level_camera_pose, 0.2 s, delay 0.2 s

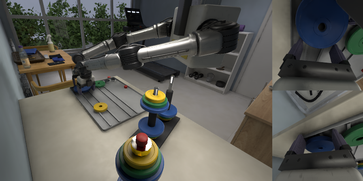R -367 450 890, 7 99 -16, 92 0 39, 80. L -303 449 799, -12 99 11, 70 1 71, 80. Base. Camera 479, 3 48 88, 100 -6 0
R408612473507599484592500539080 L424612450488599511570501571080 B500500500

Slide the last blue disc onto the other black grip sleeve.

R410612470507598484592500539080 L422612452488599511570501571080
